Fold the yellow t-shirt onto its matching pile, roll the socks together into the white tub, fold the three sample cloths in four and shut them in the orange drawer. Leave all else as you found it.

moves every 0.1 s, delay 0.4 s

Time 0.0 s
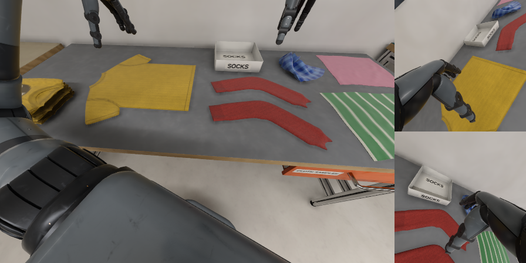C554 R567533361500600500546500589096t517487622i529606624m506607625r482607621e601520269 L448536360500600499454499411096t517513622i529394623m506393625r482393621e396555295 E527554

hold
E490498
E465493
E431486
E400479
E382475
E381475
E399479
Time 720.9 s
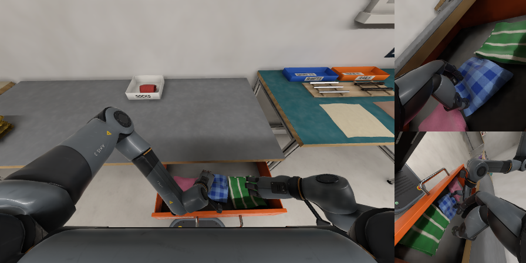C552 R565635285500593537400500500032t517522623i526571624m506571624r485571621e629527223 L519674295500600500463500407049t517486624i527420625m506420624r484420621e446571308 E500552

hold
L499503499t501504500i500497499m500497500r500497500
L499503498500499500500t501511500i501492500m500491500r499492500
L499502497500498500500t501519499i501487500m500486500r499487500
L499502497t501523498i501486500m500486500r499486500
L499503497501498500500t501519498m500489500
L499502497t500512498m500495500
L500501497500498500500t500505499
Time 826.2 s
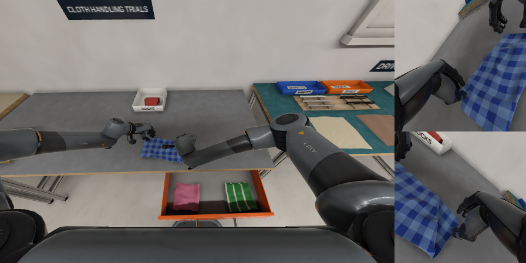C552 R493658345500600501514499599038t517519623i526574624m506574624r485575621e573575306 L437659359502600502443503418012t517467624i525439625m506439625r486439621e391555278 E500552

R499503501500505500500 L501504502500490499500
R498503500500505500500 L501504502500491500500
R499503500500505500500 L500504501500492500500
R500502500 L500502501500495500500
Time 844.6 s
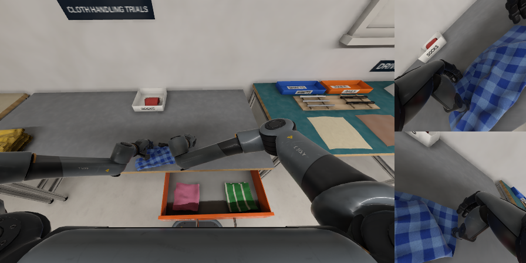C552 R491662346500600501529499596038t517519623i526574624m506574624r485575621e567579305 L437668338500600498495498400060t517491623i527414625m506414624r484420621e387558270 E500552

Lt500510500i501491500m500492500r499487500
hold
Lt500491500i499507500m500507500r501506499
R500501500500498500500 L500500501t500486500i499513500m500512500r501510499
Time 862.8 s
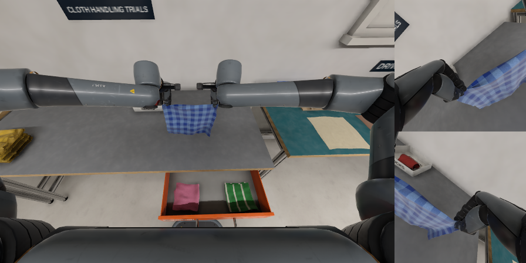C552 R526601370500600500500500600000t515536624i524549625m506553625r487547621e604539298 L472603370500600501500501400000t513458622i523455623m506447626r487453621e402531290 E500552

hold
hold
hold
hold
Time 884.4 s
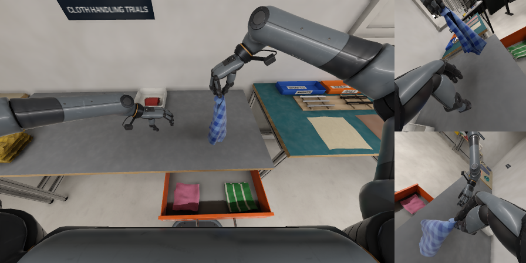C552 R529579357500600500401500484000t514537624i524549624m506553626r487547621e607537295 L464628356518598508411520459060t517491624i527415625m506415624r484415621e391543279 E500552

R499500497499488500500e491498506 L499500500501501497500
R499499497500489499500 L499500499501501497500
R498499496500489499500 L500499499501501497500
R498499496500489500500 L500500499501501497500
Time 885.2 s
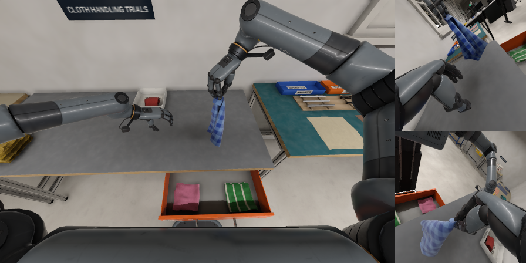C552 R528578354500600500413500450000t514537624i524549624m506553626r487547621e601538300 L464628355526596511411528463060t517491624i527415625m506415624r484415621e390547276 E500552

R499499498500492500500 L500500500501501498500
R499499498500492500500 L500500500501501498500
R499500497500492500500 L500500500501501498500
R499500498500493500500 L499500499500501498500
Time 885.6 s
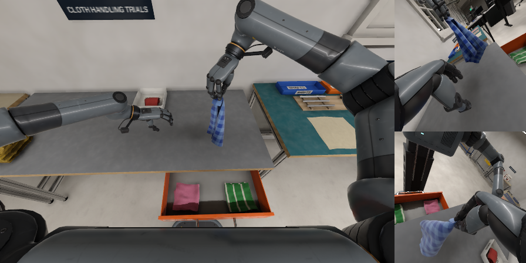C552 R527578352500600500422500438000t513537624i524549624m506553626r487547621e598539302 L464628356530595512412532465060t517491624i527415625m506415624r484415621e389550276 E500552

R500500498500494500500 L500500499500501498500
R499499498500494500500 L500500500501501498500e498508496
hold
hold
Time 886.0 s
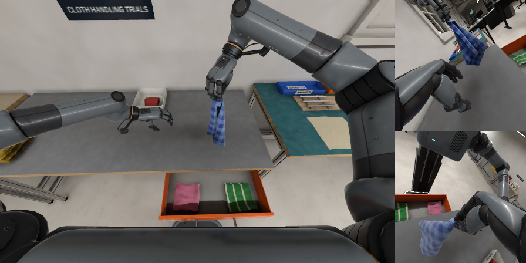C552 R527578351500600500430500428000t513537624i524549624m506553626r487547621e595540304 L464628356533594513412535467060t517491624i527415625m506415624r484415621e389551275 E500552

hold
hold
hold
hold
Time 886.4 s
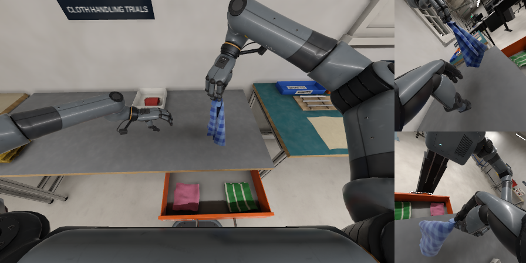C552 R526578351500600500436500423000t513537623i524549624m506553626r487547621e594540305 L464628355535593513413538468060t517491624i527415625m506415624r484415621e388554274 E500552

hold
hold
hold
hold
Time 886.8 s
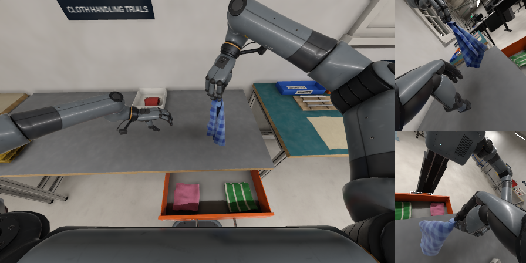C552 R526578351500600500436500423000t513537623i524549624m506553626r487547621e594540305 L464628356535593513413538468060t517491624i527415625m506415624r484415621e388554274 E500552

hold
hold
hold
hold
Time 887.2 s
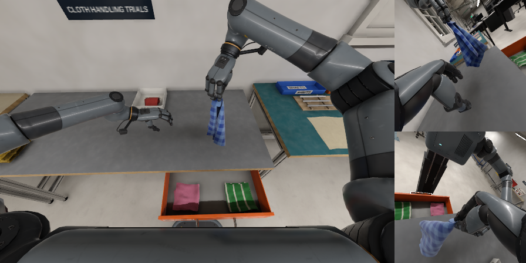C552 R527578351500600500436500423000t513537623i524549624m506553626r487547621e594540304 L464628356535593513413538468060t517491624i527415625m506415624r484415621e389554274 E500552

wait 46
L502500500497499500500t500496500i500505500m500505500r500505500
L505500500494498500500t500490500m500510500
L506500500492498500500i500505500m500505500r500505500
L507500500492498499500t500496500i500505500m500505500r500505500
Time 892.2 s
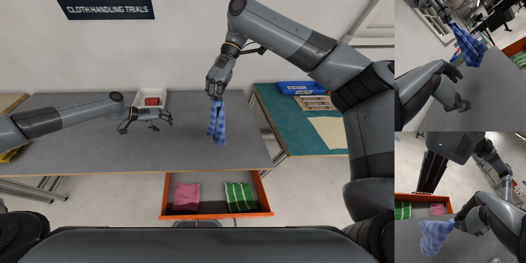C552 R527578351500600500436500423000t513537623i524549624m506553626r487547621e594540304 L464628356535593513413538468060t517491624i527415625m506415624r484415621e389554274 E500552

L508500500491497499500t500498500i500505500r500505500
L508501499490497499500t500498500i500502500m500502500
L508500500490496498500t500499500i500502500m500501500
L509501500490496498500t500496499i500503500m500502500
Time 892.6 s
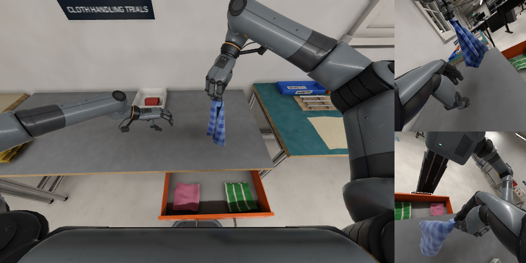C552 R527578351500600500436500423000t513537623i524549624m506553626r487547621e594540304 L466628355535593505414535463045t517483624i527421625m506422625r485421621e390553276 E500552

L509501499489496497500t500500499i500501500m500501500
L509501499489495497500t500501500
L510501499488494497500
L511501499488494496500e504508504
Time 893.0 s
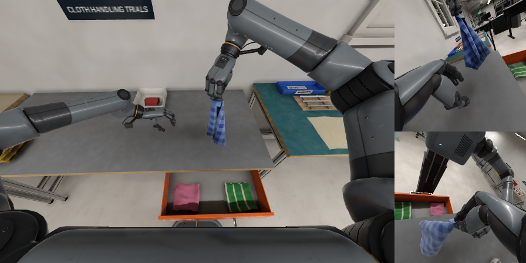C552 R527578351500600500436500423000t513537623i524549624m506553626r487547621e594540305 L469628355538592494417531453040t517482624i526424625m506425624r485425621e392553279 E500552

L510501499488494495500
L510502499488493494500
L510502499489492494500e502510501
L511502498489492494500e501512499
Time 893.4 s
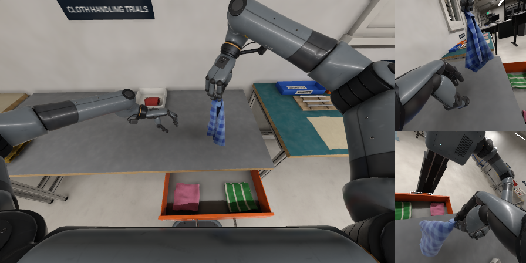C552 R527578351500600500436500423000t513537623i524549624m506553626r487547621e594540304 L474629354543588481422525442040t517482624i526425625m506426624r485425621e394554282 E500552

L510502498489492493500e500512497
L510502498489491493500e500514496
L510503497490490492500e498516492
L509503497491489492500e498516492
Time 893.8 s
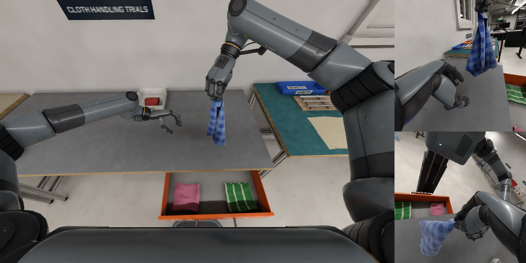C552 R527578351500600500436500423000t513537623i524549624m506553626r487547621e594540304 L479629353553580471431520430040t517482624i526425625m506425624r485425621e395558283 E500552

L509503496491489492500e497516490
L509503496491489491500e498517490
L510504496492490490500e499519489
L511504497492490490500e500520488
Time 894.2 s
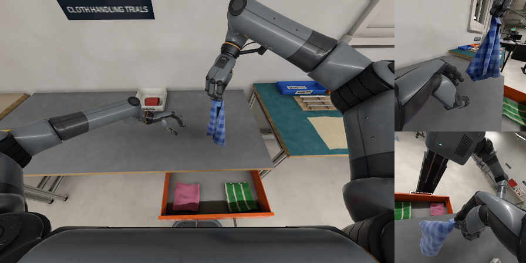C552 R527578351500600500436500423000t513537623i524549624m506553626r487547621e594540304 L483630352566568468444515419040t517482624i526425625m506425624r485425621e395564281 E500552

L511504497493490490500e501521488
L512503497494490490500e501521487
L512503497494490490500e503521488
L513503497494491490500e505522488
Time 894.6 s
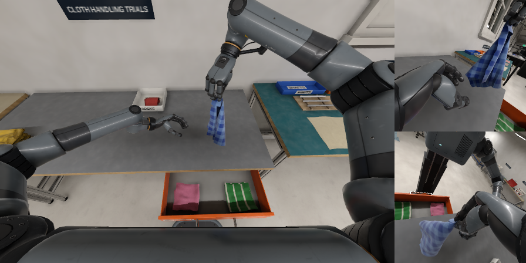C552 R527578351500600500436500423000t513537623i524549624m506553626r487547621e594540305 L488631351579555471460511409040t517482624i526425625m506425624r485425621e394571277 E500552

L514503498495492490500e508525488
L515503498495493489500
L516503499496493489500
L517503499497494490500
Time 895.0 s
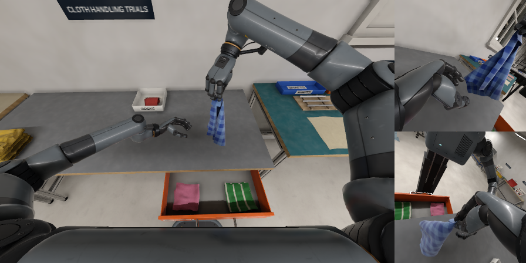C552 R527578351500600500436500423000t513537623i524549624m506553626r487547621e594540304 L494632350590540479475506403040t517482624i526425625m506425624r485425621e395580272 E500552

L518503498497494491500
L517503499497495491500e517525488
L516502499498495492500e518525488
L514502499498496493500
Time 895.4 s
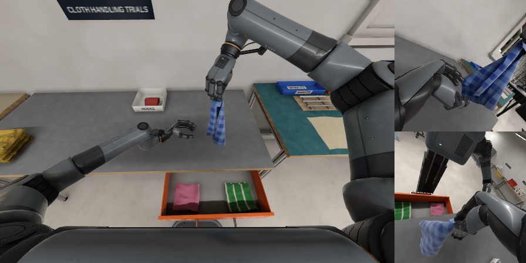C552 R527578351500600500436500423000t513537623i524549624m506553626r487547621e594540304 L501633350596524487486503401040t517482624i526425625m506425624r485425621e399591267 E500552

L509501499
R500500500
L500499500500500499500
hold
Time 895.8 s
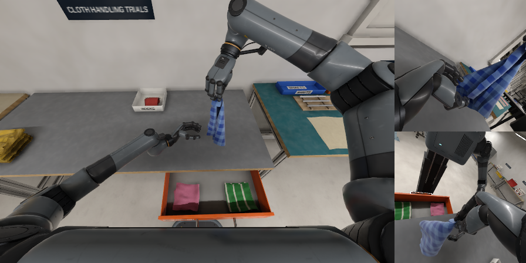C552 R527578351500600500436500423000t513537623i524549624m506553626r487547621e594540305 L508633350599511494494500400040t517482624i526425625m506425624r485425621e406601263 E500552

L500500500
hold
hold
hold
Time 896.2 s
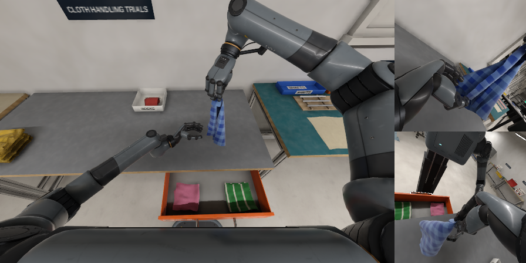C552 R527578351500600500436500423000t513537623i524549624m506553626r487547621e594540304 L510633350600508495495500400040t517482624i526425625m506425624r485425621e408604261 E500552

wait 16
L504500499t500497500i500502500m500502500r500503499
L508500497500501501500t500498500i500501500m500501500r500505499
L511499496500502501500t500493499i500504500m500502500
L512499497t500496500i500504500m500503500r500502500
L514500497500502500500t500495499m500502499
L515499498t500500501m500502500
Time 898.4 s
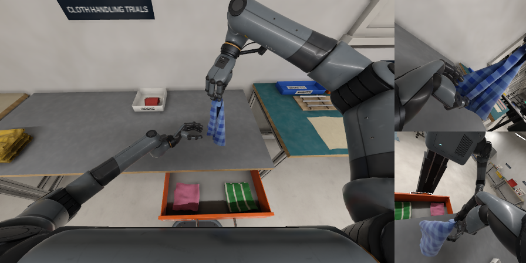C552 R527578351500600500436500423000t513537623i524549624m506553626r487547621e594540305 L510633350600508495495500400039t517481624i526425625m506426624r485426621e409604262 E500552

L515499499500501500500t500497500i500502500
L514499499500501500500t500492499i500505499m500502500
L511500499t500501500i500499500m500501500
L509500499i500498500
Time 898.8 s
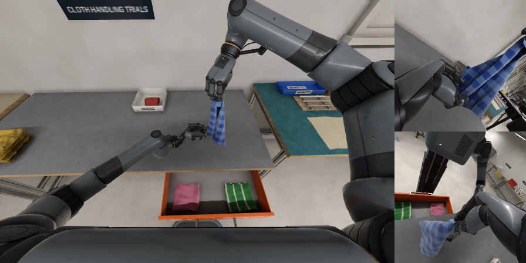C552 R527578351500600500436500423000t513537623i524549624m506553626r487547621e594540305 L515633348599509492492500400030t517476623i526430625m506429624r485430621e410604264 E500552

L505500500
hold
hold
L500500499500501500500
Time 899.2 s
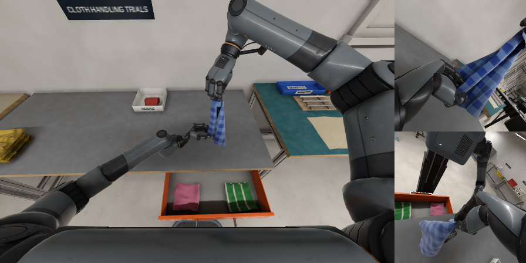C552 R527578351500600500436500423000t513537623i524549624m506553626r487547621e594540304 L521633348599509490490500400023t517471623i525433624m506430624r485430621e412604267 E500552

hold
L500499500
Lt500497500i500502500m500502500r500502500
Lt500495500i500504500m500504500r500504500
Lt500495500m500504500r500504500
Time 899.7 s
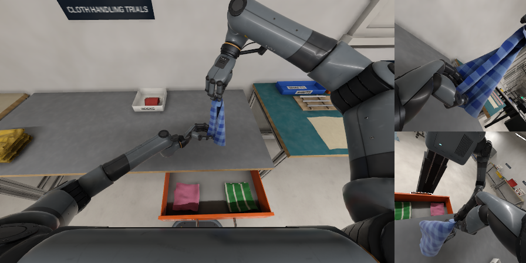C552 R527578351500600500436500423000t513537623i524549624m506553626r487547621e594540304 L522633347599509490490500400029t517476624i526430624m506430624r485430621e413605268 E500552

Lt500495500i500504500m500504500r500504500
Lt500496500i500504500m500504500r500504500
Lt500496500i500504500m500504500r500504500
Lt500496500i500504500m500504500r500504500
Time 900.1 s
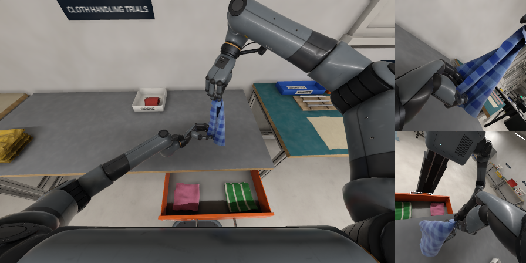C552 R527578351500600500436500423000t513537623i524549624m506553626r487547621e594540304 L522633348599509490490500401025t517474624i525432624m506432624r485431621e413604268 E500552

Lt500496500i500504500m500505500r500504500
Lt500496500i500504500m500505500r500504500
Lt500495500i500505500m500505500r500504500
Lt500495500i500505500m500505500r500504500
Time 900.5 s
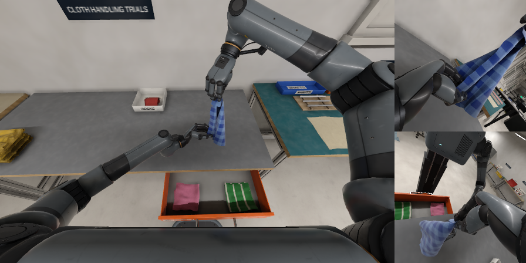C552 R527578351500600500436500423000t513537623i524549624m506553626r487547621e594540304 L522633348599509490490500401015t517468624i525437625m506437624r486437621e413604268 E500552

Lt500495500i500505500m500505500r500505500
Lt500495500i500505500m500505500r500505500
Lt500495500i499505500m500505500r500505500
Lt500493499i499506499m500506499r500505500
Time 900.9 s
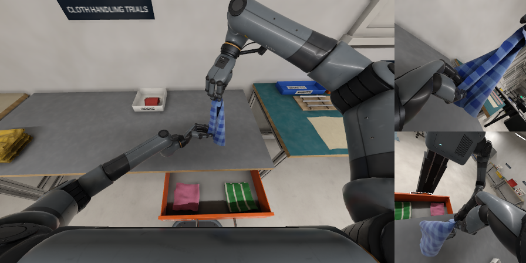C552 R527578351500600500436500423000t513537623i524549624m506553626r487547621e594540304 L522633348599509490490500401004t517463624i525442625m506443624r486441621e413604268 E500552

Lt500493498i500504499m500503499r500505500
Lt501486495i499508497m500505497
Lt502480493i499511496m500507496
Lt502479492i499512495
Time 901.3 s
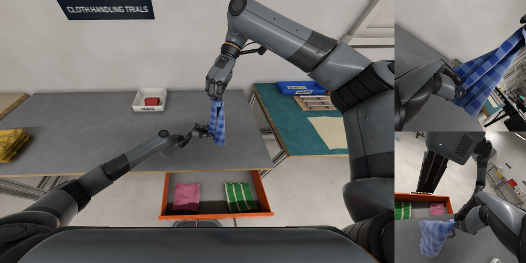C552 R527578351500600500436500423000t513537623i524549624m506553626r487547621e594540304 L522633348599509490490500401000t517461625i524446626m506447626r487447621e413604268 E500552

hold
hold
hold
hold
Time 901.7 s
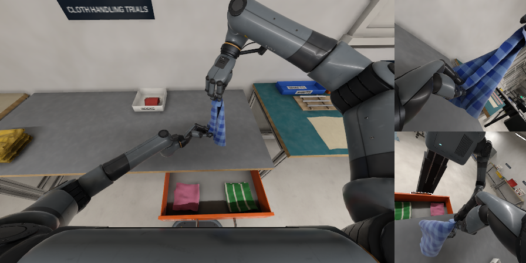C552 R527578351500600500436500423000t513537623i524549624m506553626r487547621e594540304 L522633348599509490490500401000t517460625i524447625m506448625r487452621e413604268 E500552

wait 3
R501500498 L496498499501500503500
R501501497500499500500 L491497498501500506500
R501501497 L487495499501500507500
R500500497500499500500 L486495499501500508500
R500500497 L486494499501500509500
R501501496500499500500 L486493499501501509500
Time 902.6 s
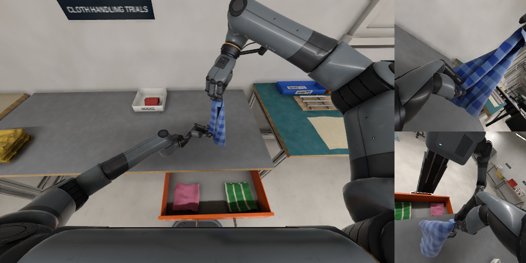C552 R527578350500600500436500423000t513537623i524549624m506553626r487547621e594540304 L521632347599512490490500401000t517459624i524447625m506448625r487452621e412603268 E500552

R502501496500498500500 L486493499501501510500
R502501496e502496499 L487493498501501510500
R501501495500499500500 L486492499501502511500
R501501495500499500500 L486492500501502511500
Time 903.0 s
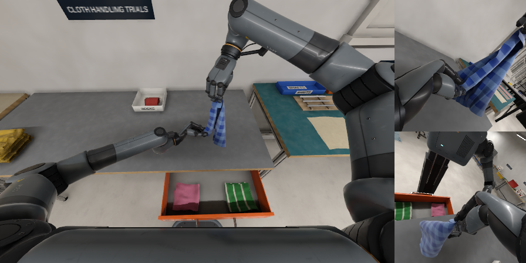C552 R527578349500600500437500422000t513537623i524549624m506553626r487547621e595540304 L515631347597524490490500401000t517459624i524447625m506448625r487452621e403590275 E500552

R502501495500499500500 L484490501502502512500
R502501495500498500500 L484490501502503512500e502446514
R501501495 L483489503502504513500
R501501495500499500500 L484488504502504513500
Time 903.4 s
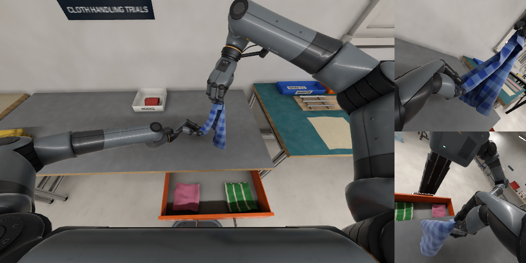C552 R528579347500600500439500421000t513537623i524549624m506553626r487547621e596540303 L509628347592539489488500401000t517459624i524447625m506448625r487452621e398570283 E500552

R502501495500499500500 L486487504502505513500
R502501495500498500500 L488488505502506513500
R502501495500498500500 L492488506502507512500
R502502494500498500500 L496487506503507512500
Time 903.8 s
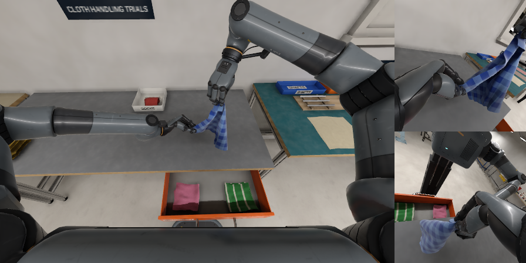C552 R528579345500600500440500420000t513537623i524549624m506553626r487547621e597540302 L501624348583555487484501401000t517459624i524447625m506448625r487452621e399548289 E500552

R501502494 L499487507503507512500
R501501494500499500500 L501486509503508511500
R502501494500498500500 L501486511503509511500
R502502494500498500500 L501486513504510511500e512486503
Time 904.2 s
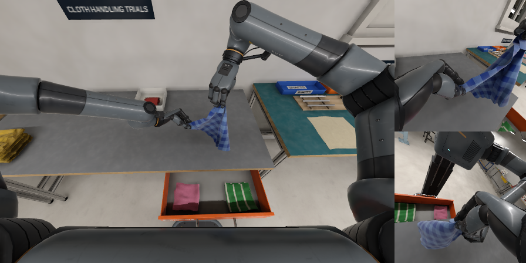C552 R529580343500600500443500418000t513537623i524549624m506553626r487547621e599540302 L496619350570569482475500403000t517459624i524447625m506448625r487452621e404530291 E500552

R502502495500498500500 L502486514505512510500e504497502
R501502494 L502486515505513509500e501504503
R501501494500498500500 L501486516505512508500e501505503
R502501494 L502486515505512508500e501507504
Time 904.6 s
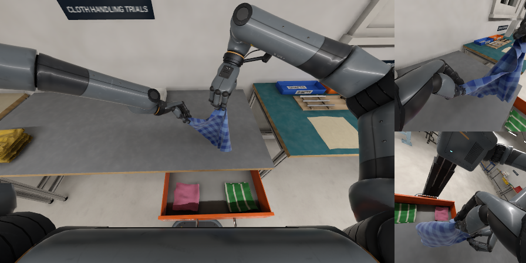C552 R530581341500600500445500417000t513537623i524549624m506553626r487547621e600540301 L495613354556580478464500407000t517458624i524447625m506448625r487452621e412518293 E500552

R502502494500498500500 L502486513505512508500e501507504
R502502494 L502486512505512507500t502481493e503506505
R502501494500498500500 L505487513506512506500e507505507
R502501494 L509488513506512506500
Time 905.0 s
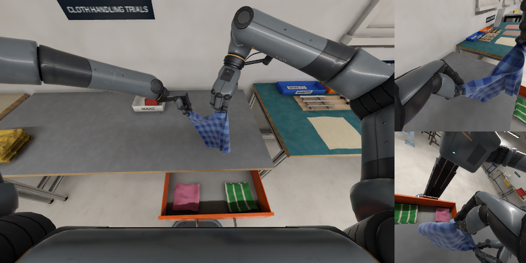C552 R530582338500600500447500415000t513537623i524549624m506553626r487547621e602541300 L495608360540588475447500415000t517458624i524447625m506448625r487452621e414518294 E500552

R502501494499498500500 L512488513505512506500
R502502494 L515488513506512505500
R502502495500498499500 L518489512506513504500
R502501495 L519489511506513504500
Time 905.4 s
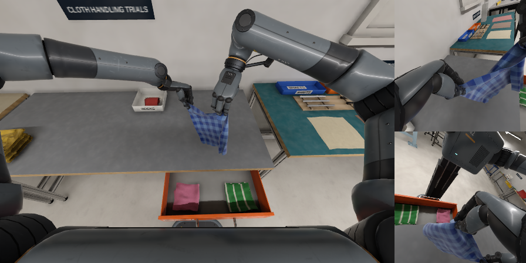C552 R531582336500600501449500414000t513537623i524549624m506553626r487547621e604541299 L497603366526594477432500426000t517458624i524447625m506448626r487452621e416521297 E500552

R501501494500498500500 L520489509506512504500
R501501494 L520490507505512503500
R502501494500499500500 L519491505505512503500
R502501495500499500500 L518492503505511503500e518500506
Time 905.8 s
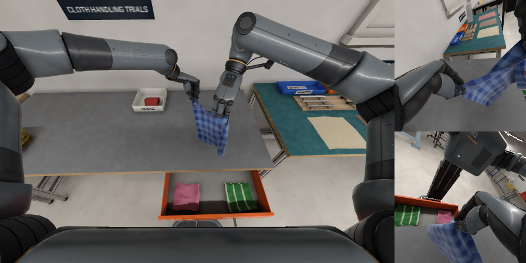C552 R532583333501600500451501413000t513537623i524549624m506553626r487547621e605541298 L503598372515597481419500441000t517458624i524447625m506448626r487452621e422524301 E500552

R501502495500498500500 L518493500505511502500e516500505
R501501495 L518493499505511501500e515501505
R501501495500499500500 L517494499504511501500
R501501496500498500500 L518494499504511501500
